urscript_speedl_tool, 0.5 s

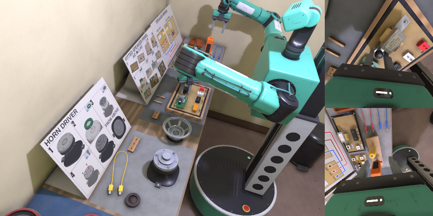R 452 694 1582, 1 100 -1, 96 -1 -28, 58. L 243 901 1157, -1 100 0, 99 1 17, 30. Base. Camera 950, 8 67 74, 99 -12 0

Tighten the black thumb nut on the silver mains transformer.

speedl(in_tool([0.000, 0.000, 0.000, 0.00, 0.00, 0.00]), a=5) # right
rq_move(121) # right
speedl(in_tool([-0.001, 0.000, -0.001, 0.00, -0.01, -0.01]), a=5) # left
rq_move(225) # left
set_base([0.000, 0.000, 0.000])
